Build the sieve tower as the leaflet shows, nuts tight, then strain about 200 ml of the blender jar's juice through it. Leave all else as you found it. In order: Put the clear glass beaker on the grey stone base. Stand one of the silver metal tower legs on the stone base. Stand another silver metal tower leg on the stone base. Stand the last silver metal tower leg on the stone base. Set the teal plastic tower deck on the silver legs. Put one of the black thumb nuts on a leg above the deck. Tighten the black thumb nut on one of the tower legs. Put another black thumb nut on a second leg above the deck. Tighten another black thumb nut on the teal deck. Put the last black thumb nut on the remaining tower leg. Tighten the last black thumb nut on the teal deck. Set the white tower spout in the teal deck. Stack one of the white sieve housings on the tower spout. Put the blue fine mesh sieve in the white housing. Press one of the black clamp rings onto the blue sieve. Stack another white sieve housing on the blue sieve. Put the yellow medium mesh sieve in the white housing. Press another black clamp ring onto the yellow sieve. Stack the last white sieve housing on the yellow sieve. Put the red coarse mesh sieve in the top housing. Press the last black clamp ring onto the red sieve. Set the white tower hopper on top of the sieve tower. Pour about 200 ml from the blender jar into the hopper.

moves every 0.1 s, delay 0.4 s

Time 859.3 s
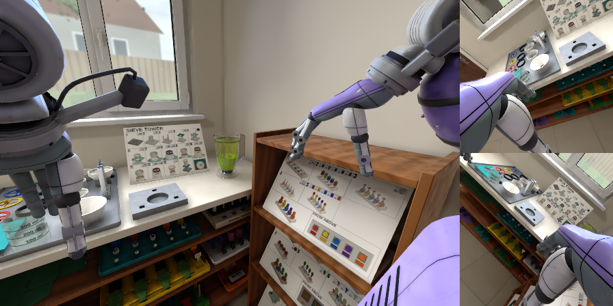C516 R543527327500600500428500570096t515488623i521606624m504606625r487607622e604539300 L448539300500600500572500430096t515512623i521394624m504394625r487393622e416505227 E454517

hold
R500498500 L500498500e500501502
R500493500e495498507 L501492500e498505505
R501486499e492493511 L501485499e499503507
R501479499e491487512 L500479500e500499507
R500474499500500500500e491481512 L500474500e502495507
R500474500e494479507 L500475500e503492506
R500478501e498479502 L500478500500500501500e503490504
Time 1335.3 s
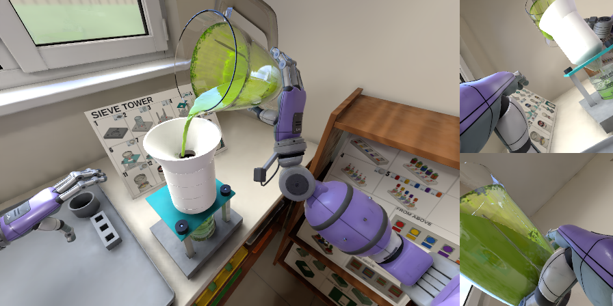C539 R516533349449474582538408494096t518493624i521611619m502599627r477590624e589591270 L416597315548571552452571448096t516536606i521370607m504369608r487369605e402590210 E482539

hold
hold
hold
R500498500
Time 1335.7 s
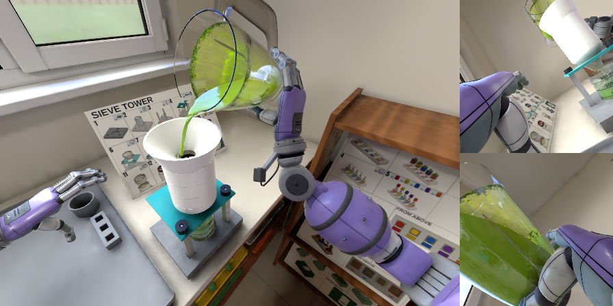C539 R516533349449474582538408494096t518493624i521611619m502599627r477590624e589591270 L416597315548571552452571448096t516536606i521370607m504369608r487369605e402590210 E482539

hold
hold
hold
R500506500495500505500e497504497
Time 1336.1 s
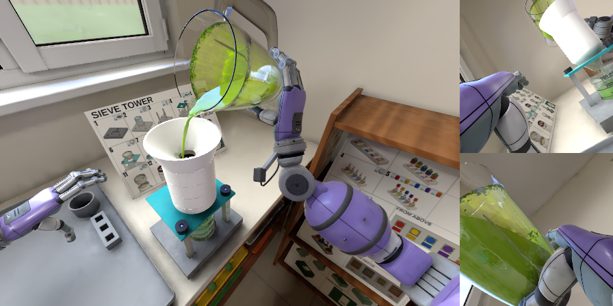C539 R516533349449474582538408494096t518493624i521611619m502599627r477590624e589591270 L416597315548571552452571448096t516536606i521370607m504369608r487369605e402590210 E482539

R501512500492500508500e492509493
R500513500491500508500
R500509500493500508500
R499506500495500506500
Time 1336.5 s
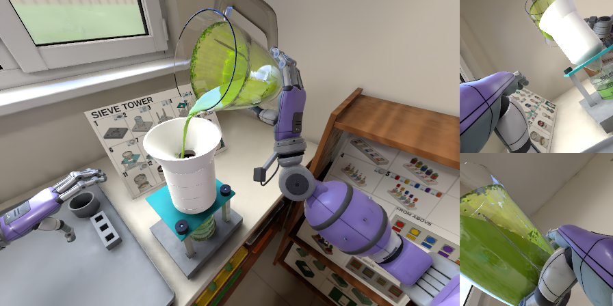C539 R516533349449474582539408495096t519493624i521611619m502599627r477590624e589591270 L416597315548571552452571448096t516536606i521370607m504369608r487369605e402590210 E482539

R499503499496500504500
R500501499
hold
hold
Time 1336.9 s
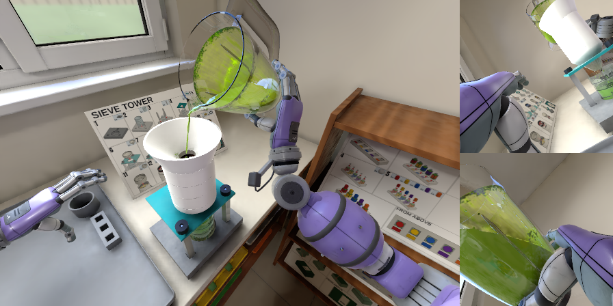C539 R516539349452477585549413505096t519493624i521611619m502599627r477590624e585595267 L416597315548571552452571448096t516536606i521370607m504369608r487369605e402590210 E482539

R500498500
hold
hold
hold
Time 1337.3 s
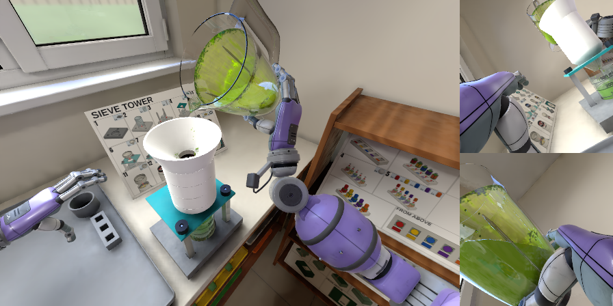C539 R516540349452479585551414507096t519493624i521611619m502599627r477590624e584596266 L416597315548571552452571448096t516536606i521370607m504369608r487369605e402590210 E482539

hold
hold
hold
hold
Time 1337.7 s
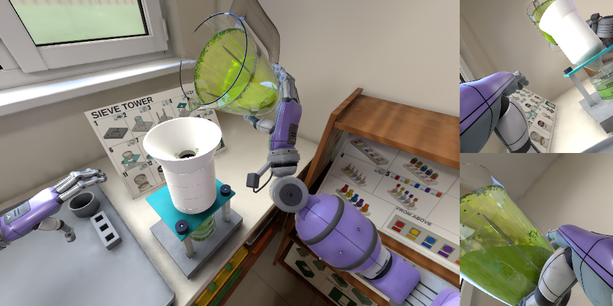C539 R516540349452479585551414507096t519493624i521611619m502599627r477590624e584596266 L416597315548571552452571448096t516536606i521370607m504369608r487369605e402590210 E482539

hold
hold
hold
hold
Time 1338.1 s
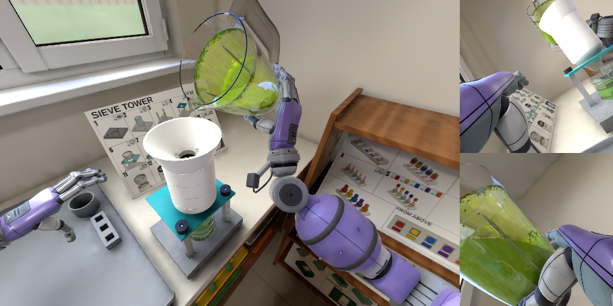C539 R516540349452479585551414507096t519493624i521611619m502599627r477590624e584596266 L416597315548571552452571448096t516536606i521370607m504369608r487369605e402590210 E482539

hold
hold
hold
hold
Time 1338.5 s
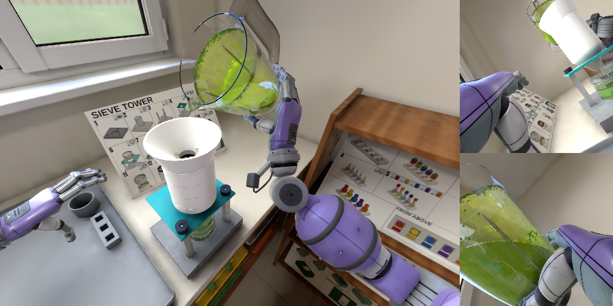C539 R516540349452479585551414507096t519493624i521611619m502599627r477590624e584596266 L416597315548571552452571448096t516536606i521370607m504369608r487369605e402590210 E482539

hold
hold
hold
hold
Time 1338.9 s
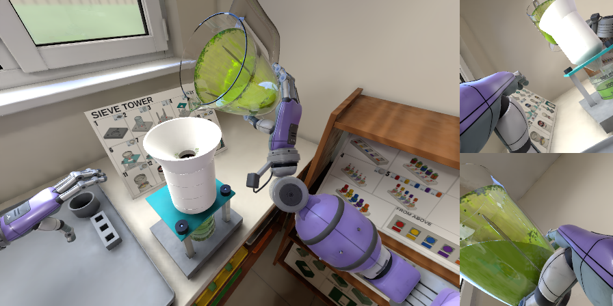C539 R516540349452479585551414507096t519493624i521611619m502599627r477590624e584596266 L416597315548571552452571448096t516536606i521370607m504369608r487369605e402590210 E482539

hold
hold
hold
hold
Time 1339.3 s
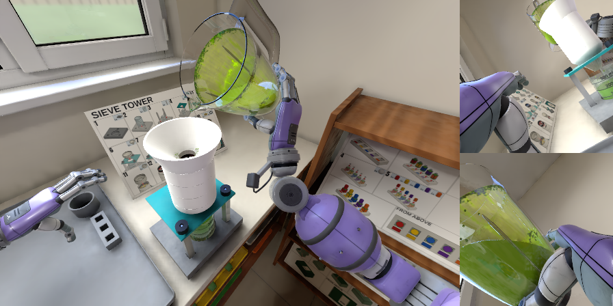C539 R516540349452479585551414507096t519493624i521611619m502599627r477590624e584596266 L416597315548571552452571448096t516536606i521370607m504369608r487369605e402590210 E482539

hold
hold
hold
hold
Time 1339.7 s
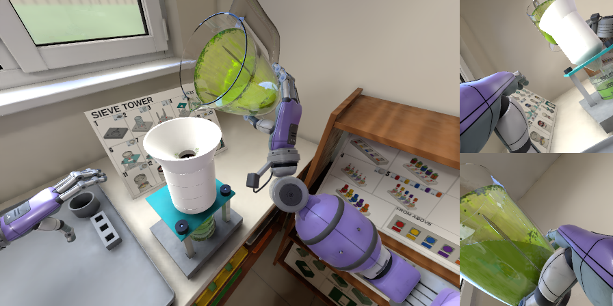C539 R516540349452479585551414507096t519493624i521611619m502599627r477590624e584596266 L416597315548571552452571448096t516536606i521370607m504369608r487369605e402590210 E482539

hold
hold
hold
hold
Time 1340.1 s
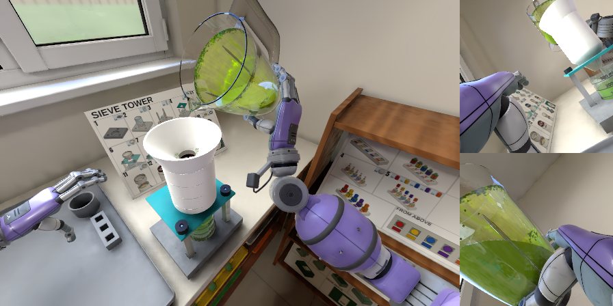C539 R516540349452479585551414507096t519493624i521611619m502599627r477590624e584596266 L416597315548571552452571448096t516536606i521370607m504369608r487369605e402590210 E482539

R500499500
R501502500496500504500
R502505501492501508500
R504508503489501511500
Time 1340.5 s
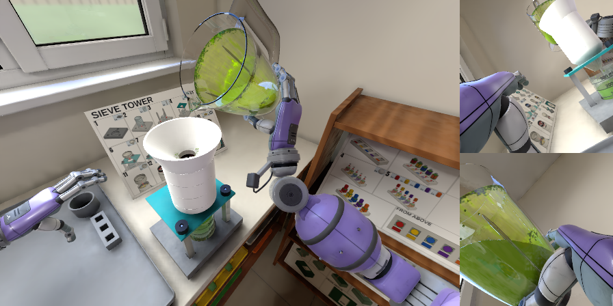C539 R516540349452479585551414507096t519493624i521611619m502599627r477590624e584596266 L416597315548571552452571448096t516536606i521370607m504369608r487369605e402590210 E482539

R506510505487500513500
R509512508486500514500
R511515510486500514500
R511521512486500514500
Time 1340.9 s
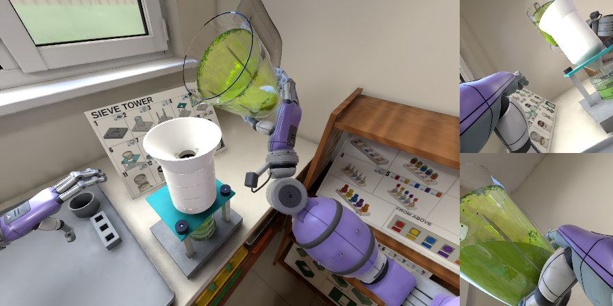C539 R517542350454482587557419513096t519493624i521611619m502599627r477590624e581598264 L416597315548571552452571448096t516536606i521370607m504369608r487369605e402590210 E482539

R511526514486500514500
R510530517487499513500
R510532521487499513500
R507530526489499511500
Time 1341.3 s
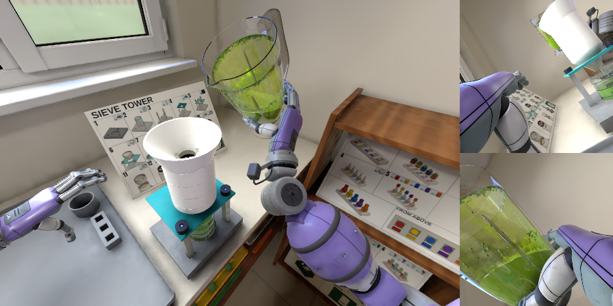C539 R521549354457491590572436528096t519494624i521611619m501599627r476590624e576602261 L416597315548571552452571448096t516536606i521370607m504369608r487369605e402590210 E482539

R505527530490499509500
R503525533492499507500
R501522535493499506500
R501522536494499506500
